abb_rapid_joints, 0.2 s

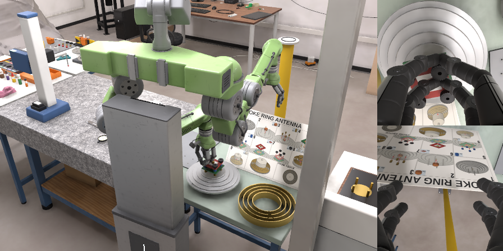R joints 2 25 87 1 118 150 27, 590 -214 344, 0 0 -100, 0 100 0, 100, tips 18 -58 146, 18 58 147, -18 58 147, -18 -58 147. L joints -47 -31 58 87 62 -150 -4, 299 -32 125, 0 0 -100, 39 92 0, 0, tips 19 3 146, 18 -6 146, -18 -5 146, -18 5 146. Torso joints 839. Base. Camera -971 -641 1139, 76 41 -50, 47 -88 -2
T_ROB_R: MoveAbsJ [1.8,25.0,87.2,1.1,118.4,149.6,26.7], vmax, fine, tool0;
T_ROB_R: g_MoveTo 100.0;
T_ROB_R: Set_thumb [18.4,-58.1,146.4];
T_ROB_R: Set_index [18.4,57.9,146.9];
T_ROB_R: Set_middle [-18.4,57.9,146.9];
T_ROB_R: Set_ring [-18.4,-57.9,146.9];
T_ROB_L: MoveAbsJ [-46.6,-31.2,58.1,86.8,61.7,-149.9,-4.3], vmax, fine, tool0;
T_ROB_L: g_MoveTo 0.0;
T_ROB_L: Set_thumb [19.0,3.1,145.7];
T_ROB_L: Set_index [18.4,-6.2,146.3];
T_ROB_L: Set_middle [-18.4,-4.5,145.9];
T_ROB_L: Set_ring [-18.4,5.0,146.3];
Set_torso [838.5];
Set_base [0.0,0.0,0.0];

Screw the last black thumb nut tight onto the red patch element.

T_ROB_R: MoveAbsJ [1.8,24.4,87.1,1.7,118.8,149.2,27.0], vmax, fine, tool0;
T_ROB_R: g_MoveTo 100.4;
T_ROB_R: Set_thumb [18.4,-58.3,147.1];
T_ROB_R: Set_index [18.4,58.2,146.9];
T_ROB_R: Set_middle [-18.4,58.2,146.9];
T_ROB_R: Set_ring [-18.4,-57.5,146.9];
T_ROB_L: MoveAbsJ [-46.6,-30.3,56.3,87.6,61.7,-149.8,-35.4], vmax, fine, tool0;
T_ROB_L: Set_thumb [18.8,-19.2,131.7];
T_ROB_L: Set_index [18.4,27.3,124.0];
T_ROB_L: Set_middle [-18.4,28.1,124.0];
T_ROB_L: Set_ring [-18.4,-29.0,123.3];
Set_torso [841.9];
Set_base [-0.1,0.0,0.0];
